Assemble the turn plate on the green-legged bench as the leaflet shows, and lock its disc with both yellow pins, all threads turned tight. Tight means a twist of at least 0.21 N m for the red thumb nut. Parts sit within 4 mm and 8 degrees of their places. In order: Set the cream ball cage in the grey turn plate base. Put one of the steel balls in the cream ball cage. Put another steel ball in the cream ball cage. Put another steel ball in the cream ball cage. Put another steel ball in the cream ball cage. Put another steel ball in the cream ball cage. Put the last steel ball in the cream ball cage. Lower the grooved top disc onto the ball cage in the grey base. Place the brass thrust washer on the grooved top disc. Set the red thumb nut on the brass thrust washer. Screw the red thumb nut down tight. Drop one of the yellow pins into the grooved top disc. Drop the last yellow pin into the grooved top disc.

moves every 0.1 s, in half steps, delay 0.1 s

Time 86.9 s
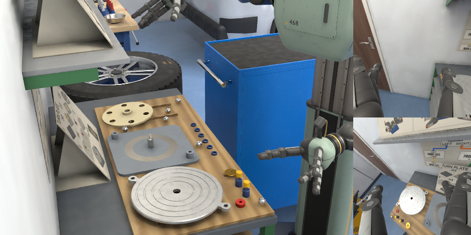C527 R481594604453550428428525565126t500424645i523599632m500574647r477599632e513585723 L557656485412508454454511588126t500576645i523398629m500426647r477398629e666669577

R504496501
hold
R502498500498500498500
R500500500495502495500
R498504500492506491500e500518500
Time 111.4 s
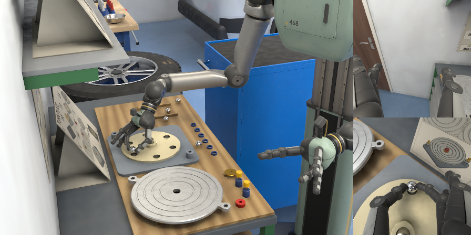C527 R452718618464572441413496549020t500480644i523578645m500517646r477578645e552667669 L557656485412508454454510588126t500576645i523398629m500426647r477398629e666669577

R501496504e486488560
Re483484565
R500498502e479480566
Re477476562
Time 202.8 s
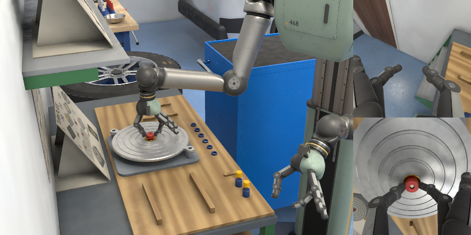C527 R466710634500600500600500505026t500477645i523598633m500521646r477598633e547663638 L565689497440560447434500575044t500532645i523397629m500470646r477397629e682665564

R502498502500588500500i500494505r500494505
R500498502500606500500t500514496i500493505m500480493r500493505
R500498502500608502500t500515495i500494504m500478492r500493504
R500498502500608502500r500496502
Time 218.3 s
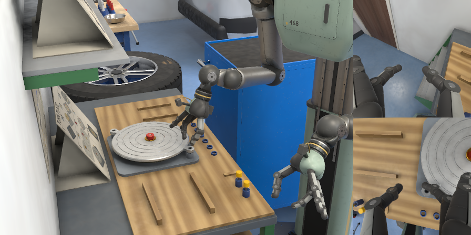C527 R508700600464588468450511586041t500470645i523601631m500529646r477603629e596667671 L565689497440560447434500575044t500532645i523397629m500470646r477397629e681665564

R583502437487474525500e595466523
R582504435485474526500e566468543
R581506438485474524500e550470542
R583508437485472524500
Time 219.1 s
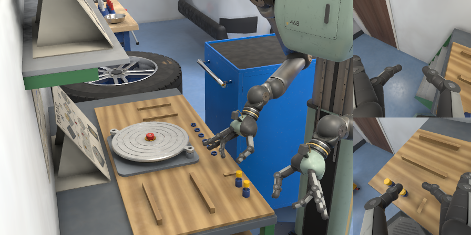C527 R542705572455563437419501559041t500470645i523601631m500529646r477603629e616657684 L565689497440560447434500575044t500532645i523397629m500470646r477397629e681665564

R523534483493492508500
R509522494497496503500
hold
hold
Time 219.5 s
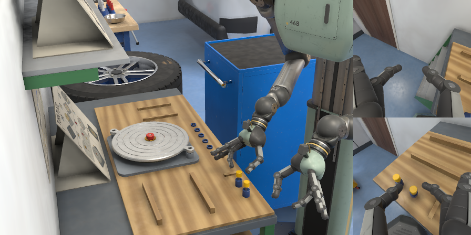C527 R545710570455560434417500556041t500470645i523601631m500529646r477603629e615657685 L565689497440560447434500575044t500532645i523397629m500470646r477397629e681665564

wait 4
R498500502
hold
R498500502
hold
hold
R501512504t500501500i500502498 Lt500499500m500501500
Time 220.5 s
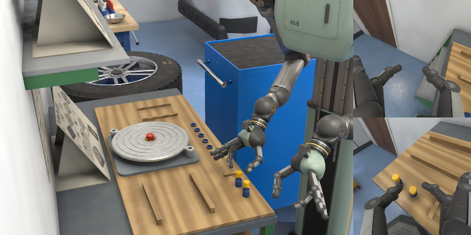C527 R545710570455560434417500556041t500470645i523601631m500529646r477603629e615658685 L565689497440560447434500575044t500532645i523397629m500470646r477397629e681665564

R501522506t500505500m500496500
R499522506t500508500m500492500 Lt500496499i500501501m500506499r500501501
R499518504t500511500m500489500 Lt500499500i500500499m500500501r500500499
Rt500511500m500489500 Lm500501500
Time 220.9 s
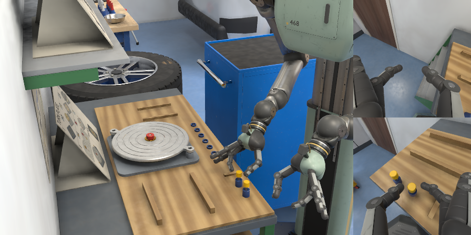C527 R545715571455560434417500556029t500476645i523600631m500523646r477603629e613658685 L565689497440560447434500575039t500530644i523398629m500473646r477398629e681665564

R500502502t500510500m500489500 Lt500494500i500501501m500508499r500501501
Rt500503499i500502498m500495499r500499501 Lt500500501i500498498m500501500r500498498
Rt500507498i500499500m500489496r500495505 Lt500497500m500504499
Rt500511495i500496503m500483492r500494505 Lt500501501i500497497m500497501
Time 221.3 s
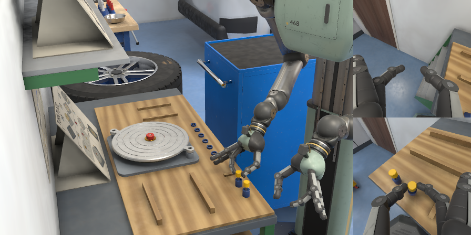C527 R545715571455560434417500556016t500482645i523599632m500516646r477602630e613658685 L565689497440560447434500575035t500528645i523400631m500476646r477400631e681665564

Rt500512495i500494505m500483492r500494505 Lt500501500i500496497r500496497
Rt500513495i500495504m500483493r500494505
R500496500t500512496i500497502r500494505 L499498506500502500500i500497497r500497497
R500478500i500497502r500493505 L496502521500506500500i500499499m500499500r500499499
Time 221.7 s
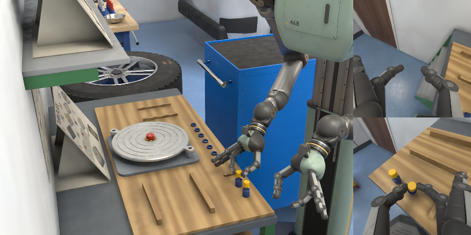C527 R545715571455560434417500556014t500483644i523592638m500515646r477595636e613658685 L565689497440560447434500575037t500529645i523397629m500474647r477397629e681665564

R498458502m500482493 L490508541500512500500
R488440513500502500500i500497502 L482512569500518500500
R472430524500504500500i500497502r500496502 L478516589500524500500
R447440540500508500500r500495503e486498521 L474520600500528500500e517492515
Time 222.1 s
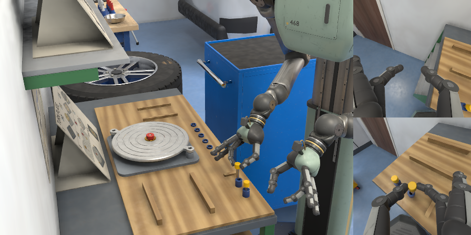C527 R542703573454560434418500557014t500484644i523588640m500516646r477589640e615657687 L561692511433560456444500583038t500529645i523397629m500473647r477397629e684664567

R428464554500510500500e471504529 L472520600500528500500e515494511
R417478561498512500500r500495503e464506532 L473522604500528500500e511496512
R415486561500514500500e460506533 L473522602500528500500
R417490561500512502500e456506532 L472524600500528500500
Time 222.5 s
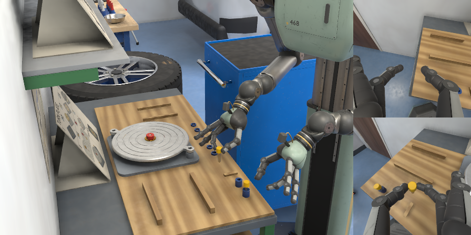C527 R525698585449560439423500564014t500484644i523587641m500516646r477583643e608658693 L555697533426560470463500593038t500529645i523397629m500473647r477397629e686663570

R417492561500512502500 L474528598500528500500
R417496563500514500500 L477538591500526500500
R417496561500514500500 L480542580500524500500
R415498563500512500500 L487544554500516500500
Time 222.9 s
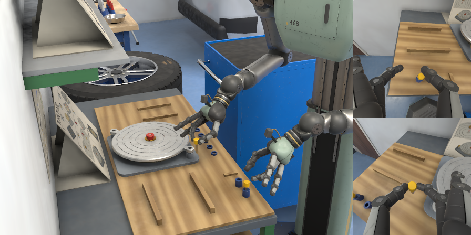C527 R506697599443560444430500571014t500484644i523587641m500516646r477582644e598658700 L550704553421560485482500598038t500529645i523397629m500473647r477397629e685664572

R417496561498512500500 L495538526500508500500
R417496561498512500500e447496528 L500522508
R417496561500512500500e446494526 L500508502
R419496560500512502500e451496521
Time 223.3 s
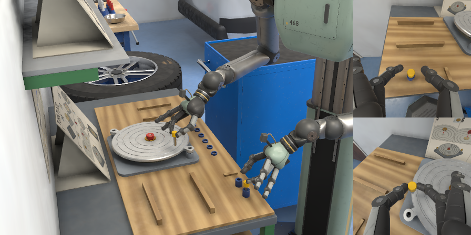C527 R488697612439560449436500577014t500484644i523587641m500516646r477582644e586658706 L549710557421560488485501599038t500529645i523397629m500473647r477397629e684664573

R417496563500514502500e454496516
R417496561500514500500
R415494561500512500500
R419496560500512500500
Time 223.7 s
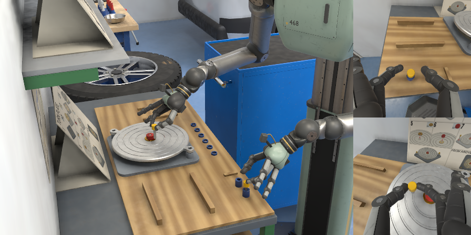C527 R469696626434560455444500583014t500484644i523587641m500516646r477582644e576657709 L549710557421560488485500599038t500529645i523397629m500473647r477397629e684664573

R417494563500514500500 L502498500
R417494563500514500500e450494505
R419496560502512500500e448492505
R417498563500512500500e449492501
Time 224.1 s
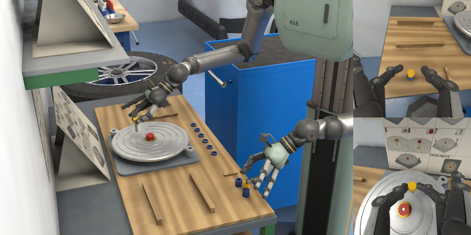C527 R450696639430560461452500588014t500484644i523587641m500516646r477582644e565656710 L549710557421560488485500599038t500529645i523397629m500473647r477397629e684664573

R421502560500512500500e452494496
R424508557500512502500e454494494
R431512552500512502500
R453518537500508500500
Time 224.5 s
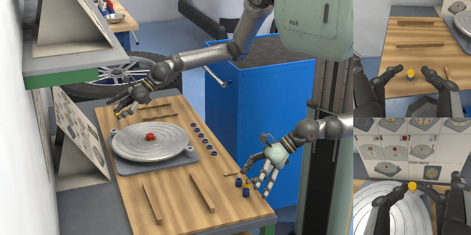C527 R433699652427560467459500591014t500484644i523587641m500516646r477582644e556654708 L549710557421560488485500599038t500529645i523397629m500473647r477397629e684664573

R474520522500506500500
R492514510
hold
hold
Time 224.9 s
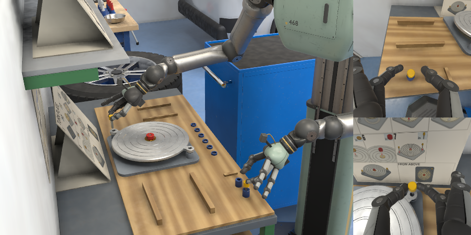C527 R429702655426560469462500592014t500484644i523587641m500516646r477582644e553655707 L549710557421560488485500599038t500529645i523397629m500473647r477397629e684664573

R502498500
hold
hold
hold
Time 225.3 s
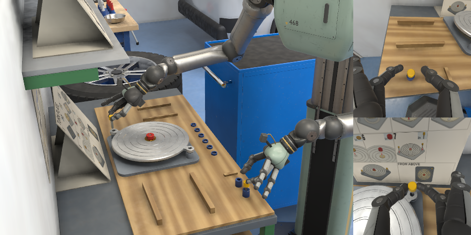C527 R429702655426560469462500592014t500484644i523587641m500516646r477582644e553655707 L549710557421560488485500599038t500529645i523397629m500473647r477397629e684664573

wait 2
R506496499 L504498499
hold
R504496499 L504500499
R504496499
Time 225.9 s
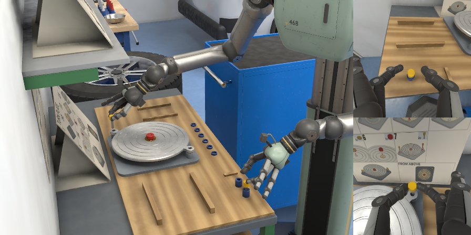C527 R429702655426560469462500592014t500484644i523587641m500516646r477582644e554655707 L549710556421560488485500599038t500529645i523397629m500473647r477397629e684664573

hold
hold
R506506499
R508514498
R508520500
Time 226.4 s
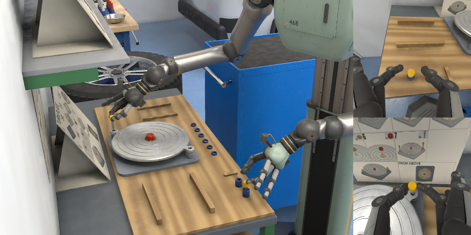C527 R430703654426560469462500592014t500484644i523587641m500516646r477582644e554655706 L549710556421560488485500599038t500529645i523397629m500473647r477397629e684664573

R507520503
R504524501
R504530499
R504532499
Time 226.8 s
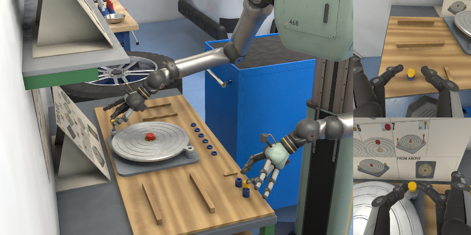C527 R431708655426560469462500592014t500484644i523587641m500516646r477582644e555656706 L549710556421560488485500599038t500529645i523397629m500473647r477397629e684664573

R504526499
R503514497
hold
hold
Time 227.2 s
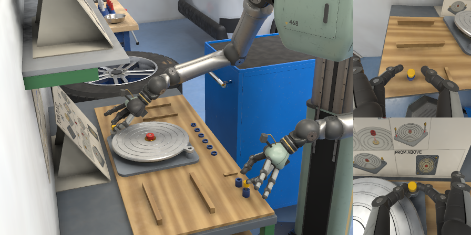C527 R431713654426560469462500592014t500484644i523587641m500516646r477582644e555657703 L549710556421560488485500599038t500529645i523397629m500473647r477397629e684664573

hold
hold
hold
hold
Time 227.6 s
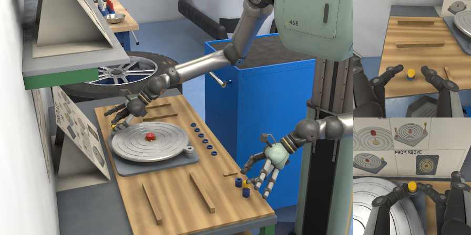C527 R431713654426560469462500592014t500484644i523587641m500516646r477582644e555657703 L549710556421560488485500599038t500529645i523397629m500473647r477397629e684664573

hold
hold
L502498500e500500480
Le502498453
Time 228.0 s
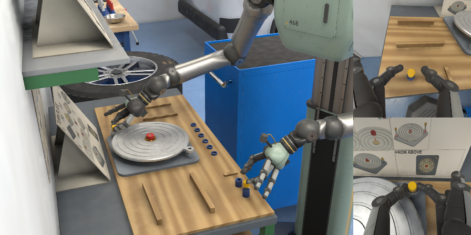C527 R431713654426560469462500592014t500484644i523587641m500516646r477582644e555657703 L549710557421560488485500599038t500529645i523397629m500473647r477397629e684664571

Le501496436
Le498494435
Rt500510496m500484494 Lt500499500m500501500e495494438
R502498502t500504499m500493498 L504510499t500496500m500505500
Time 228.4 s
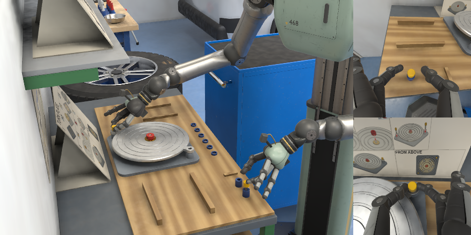C527 R431713654426560469462500592014t500484644i523587641m500516646r477582644e555657703 L549710556421560488485501599038t500529645i523397629m500473647r477397629e684663558

R502500502t500499500m500500501 L506524499t500492500m500508500e499498484
Rm500501500 L506528501t500489500m500511500
Rt500499500 L504522499t500488500m500511500
Rt500499500m500501499 L502512500t500498499i500501501m500504499r500501501
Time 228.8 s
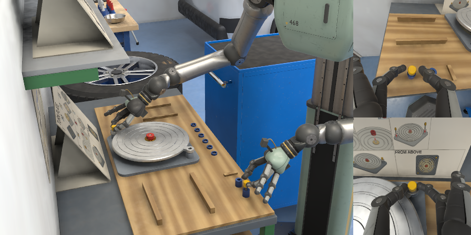C527 R431714655426560469462500592018t500482645i523587641m500518647r477582644e555657703 L549715556421560488485501599022t500521645i523397629m500481647r477397629e684663556

Rt500498499m500502499 L502504500t500499500m500501500r500501500
Rt500493500i500504498m500506500r500505497 Lt500497499m500507498r500501501
R502496500t500492500i500508494m500507500r500511493 Lt500491497i500504504m500514495r500505504
R504480499m500505500r500512492e498492511 Lt500486495i500506505m500520491r500506505
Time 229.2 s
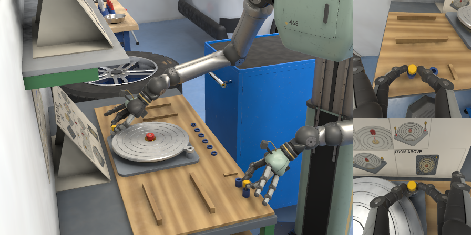C527 R431714654426560469462500592027t500478645i523590639m500522646r477586642e555657703 L549716556421560488485501599016t500519645i523398630m500485646r477398630e683663556

R507460503m500502500r500512492 Li500506505m500518492
R523444520500508500500i500512490r500511491 Li500506505r500506505
R546442543500520500500r500508493 L502496500i500506505r500507505
R564450560500530500500i500511491r500505496 L504482499i500507505
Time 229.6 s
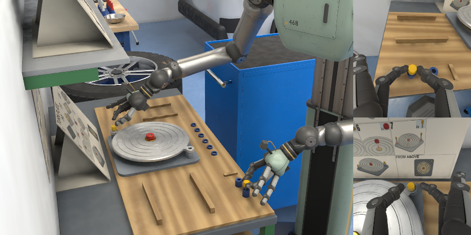C527 R434705657425560473466500594033t500474645i523594636m500524646r477599633e557656707 L549716556421560488485500599014t500518644i523404635m500486646r477405635e683663556

R574462570500534500500i500506495r500502498e588498520 L504464499r500507504
R577472573500536502500e591494515 L496444509r500507504
R576480576500536502500i500503497r500504496e591494505 L484432522500502500500i500504502r500507504
R578484577500536500500r500503498e589494497 L466440544500506500500i500504502r500507504
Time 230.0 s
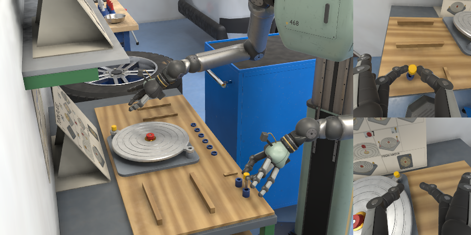C527 R451697675420560495494500600033t500474645i523601630m500524646r477597634e581655711 L548705558421560488486500599014t500518644i523411640m500486646r477414641e683663556

R578484577500538500500r500505495e584492492 L451460566500508500500i500505503r500507504
R578484577500538500500i500503497r500504496e579490489 L441476578500510500500i500505503r500506503
R576486576500536500500r500503497e574488484 L439488580500510500500
R575486574502536500500e567490479 L439496580500510500500
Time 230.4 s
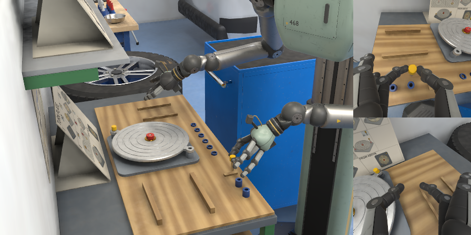C527 R468694693422561516521501598033t500474645i523600631m500524646r477601630e599652709 L536699574420560494493500600014t500518644i523417643m500486646r477421645e671668564

R570486571502534500500e557492478 L441500580500510500500
R557488555500528500500i500503497e543494481 L441502580502510500500
R539490539500520502500e528496486 L441502578502510500500
R523496522502512502500 L439502580500512502500
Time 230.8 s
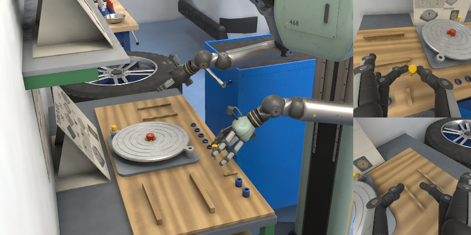C527 R480692705427560532541501591033t500474645i523601631m500524646r477602629e609651706 L522700592420561500500500600014t500518644i523418644m500486646r477421645e656671573

R508498507 L441502580500512502500
L445502575500510500500e433496531
R500498498500500500500 L446500573500508500500e434492528
L459500556500508500500e448492513
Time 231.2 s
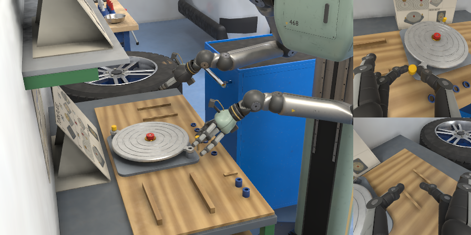C527 R481692707428560534543500590033t500474645i523601631m500524646r477602629e609651705 L510701609420560506508500600014t500518644i523418644m500486646r477421645e642670580

L471498539e460494504
L488500519
L497498507502502500500
R504498499
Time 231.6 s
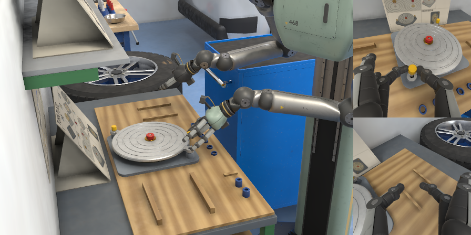C527 R481692706428560534543500590033t500474645i523601631m500524646r477602629e609651705 L505701614421560508510500600014t500518644i523418644m500486646r477421645e636669581

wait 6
R502498498
hold
hold
R502498500 L502508500
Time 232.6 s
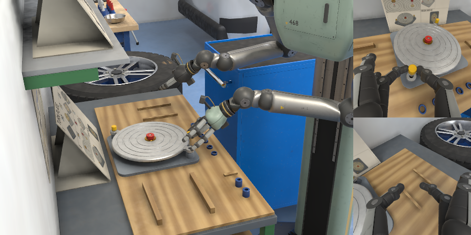C527 R481692706428560534543500590033t500474645i523601631m500524646r477602629e609651705 L505701614421560509511500599014t500518644i523418644m500486646r477421645e636669581

L502516500
L502520500
L503522497
L503526497
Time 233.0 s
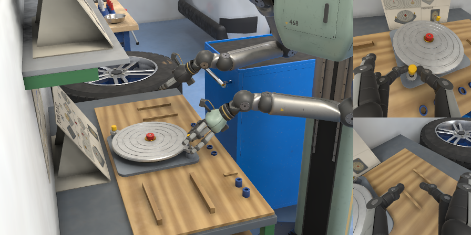C527 R481692706428560534543500590033t500474645i523601631m500524646r477602629e609651705 L505705614421560508511500599014t500518644i523418644m500486646r477421645e637669581

L504530499
L502530500
L502528500
L502516500
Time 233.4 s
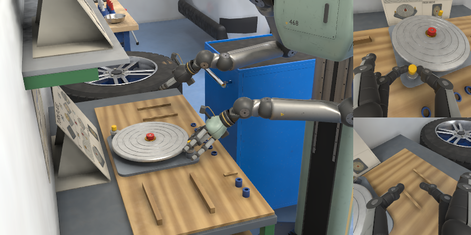C527 R481692706428560534543500590033t500474645i523601631m500524646r477602629e609651705 L505712614421560508511500599014t500518644i523418644m500486646r477421645e637669582

hold
hold
hold
hold
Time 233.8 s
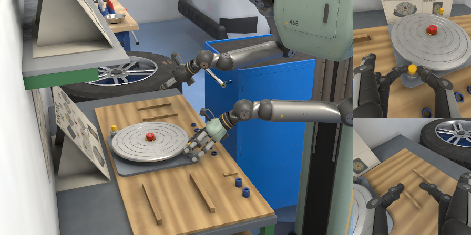C527 R481692706428560534543500590033t500474645i523601631m500524646r477602629e609651705 L505712614421560509511500599014t500518644i523418644m500486646r477421645e637669582

hold
L502500500t500494498m500509497
Lt500499500m500501500
L502500500t500501500m500499500
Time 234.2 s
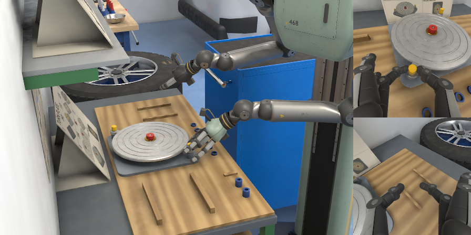C527 R481692706428560534543500590033t500474645i523601631m500524646r477602629e609651705 L505713614421560509511500599015t500518645i523418644m500485646r477421645e637669582

Lt500501500
Lt500501499m500500499
Lt500501500m500500499
Lt500505500i500499499m500495500r500498499
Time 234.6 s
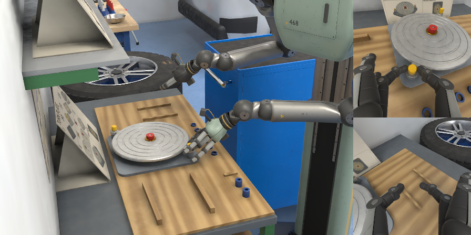C527 R481692706428560534543500590033t500474645i523601631m500524646r477602629e609651705 L505713614421560509511500599018t500519645i523418644m500484646r477421645e637669582

L502496500t500509500i500489493m500491500r500488493
L504480499t500507500i500485490r500486492e498502492
L506462499t500504500i500484489m500495500r500486492
L523444493500504502500i500489491r500488492
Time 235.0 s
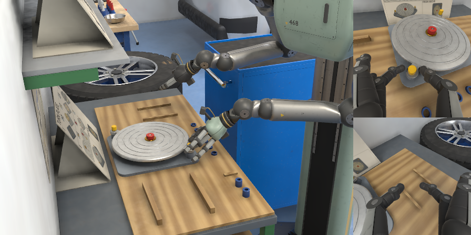C527 R481692706428560534543500590033t500474645i523601631m500524646r477602629e609651705 L506709614421560509511500599033t500526645i523405636m500476646r477409638e637669581

L542432487500508502500i500493494r500490492
L561430481500512502500i500496496r500492494
L571434479500516502500i500497498e563506460
L573442478500516502500r500497498e565502458
